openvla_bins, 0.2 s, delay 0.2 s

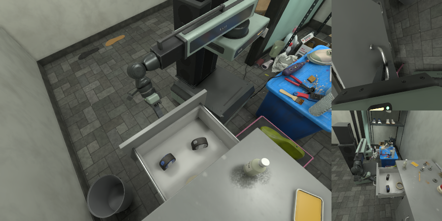R -16 43 769, 41 80 43, -40 -27 88, 12. Camera 1351, -10 -50 -86

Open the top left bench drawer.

107 103 145 128 128 128 0
